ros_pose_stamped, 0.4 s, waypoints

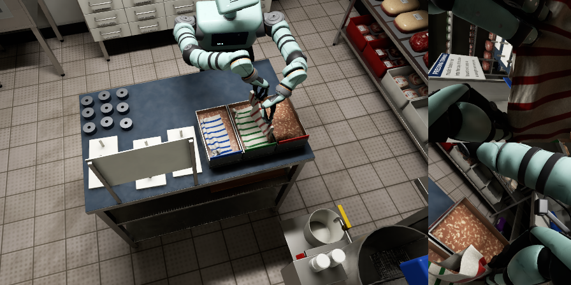R 643 63 1050, 19 -6 -98, 7 100 -5, 0, tips 11 33 106, 19 42 106, 3 42 105. L 765 89 1050, 56 4 -83, -17 98 -7, 0, tips 11 -36 105, 20 -42 106, 4 -42 106. Base. Camera 1436 -189 2075, -50 4 -87, 8 100 0
right_pose: {position: {x: 0.6429, y: 0.0633, z: 1.0505}, orientation: {x: 0.032, y: 0.994, z: -0.029, w: 0.095}}
right_gripper: {position: 0.0000}
right_thumb: {thumb_x: 0.0113, thumb_y: 0.0329, thumb_z: 0.1059}
right_index: {index_x: 0.0188, index_y: 0.0421, index_z: 0.1056}
right_middle: {middle_x: 0.0026, middle_y: 0.0421, middle_z: 0.1054}
left_pose: {position: {x: 0.7655, y: 0.0887, z: 1.0498}, orientation: {x: -0.094, y: 0.952, z: -0.007, w: 0.293}}
left_gripper: {position: 0.0000}
left_thumb: {thumb_x: 0.0113, thumb_y: -0.0360, thumb_z: 0.1053}
left_index: {index_x: 0.0200, index_y: -0.0419, index_z: 0.1055}
left_middle: {middle_x: 0.0041, middle_y: -0.0423, middle_z: 0.1058}
base: {forward: 0.0000, left: 0.0000, turn_left: 0.000}

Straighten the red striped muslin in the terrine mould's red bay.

right_pose: {position: {x: 0.6432, y: 0.0670, z: 1.0169}, orientation: {x: 0.052, y: 0.994, z: -0.032, w: 0.094}}
right_thumb: {thumb_x: 0.0150, thumb_y: 0.0577, thumb_z: 0.0961}
right_index: {index_x: 0.0158, index_y: 0.0272, index_z: 0.0988}
right_middle: {middle_x: 0.0039, middle_y: 0.0343, middle_z: 0.1014}
left_pose: {position: {x: 0.7675, y: 0.0902, z: 1.0150}, orientation: {x: -0.091, y: 0.954, z: -0.012, w: 0.285}}
left_thumb: {thumb_x: 0.0154, thumb_y: -0.0586, thumb_z: 0.0957}
left_index: {index_x: 0.0159, index_y: -0.0285, index_z: 0.0994}
left_middle: {middle_x: 0.0039, middle_y: -0.0346, middle_z: 0.1017}
base: {forward: 0.0000, left: -0.0001, turn_left: 0.000}
